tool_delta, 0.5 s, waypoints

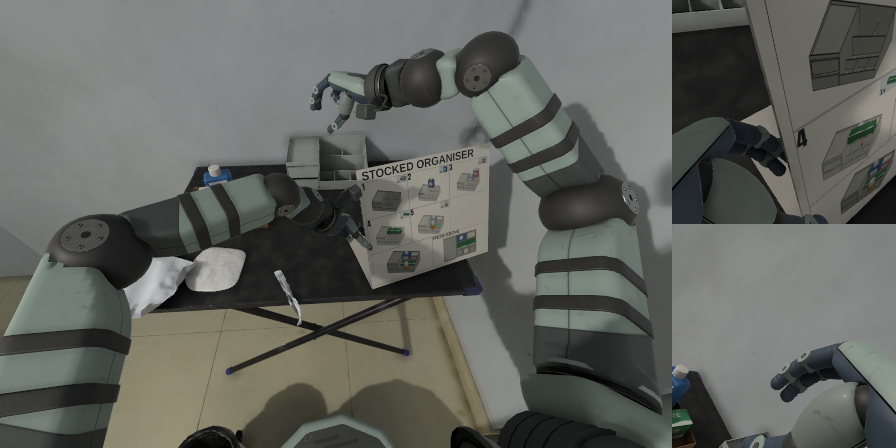R -22 213 488, -49 83 25, -53 -51 67, 40, tips 13 13 105, 20 66 105, 5 65 105, -8 34 55. L 70 468 386, 72 63 -29, 7 -48 -87, 45, tips 13 -10 104, 20 -68 106, 5 -68 105, -8 -34 55. Base. Head -12 46. Camera 1328, 0 73 69, 100 0 0

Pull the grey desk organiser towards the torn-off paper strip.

R500500500500500500501i500500500m500500500r500500500 L456567449521451533501t500500500i500500500m500500500r500500500 B500500500 E501500
